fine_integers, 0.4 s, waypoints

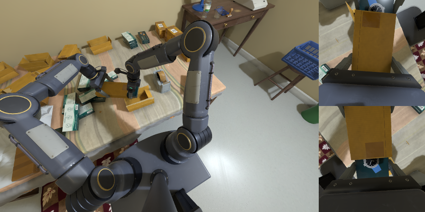R 498 -54 195, 14 24 -96, 87 -50 0, 92. L 572 71 198, -17 -30 -94, -87 50 0, 106. Camera 32 -29 767, 43 -21 -88, -44 -90 0
49815,-5426,19476,-25790,-14955,-3645,9169,57160,7143,19829,14148,-24499,2509,10565

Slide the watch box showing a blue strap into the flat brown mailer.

49943,-5157,19489,-25782,-14948,-3669,10568,57162,7141,19846,14146,-24495,2510,10267
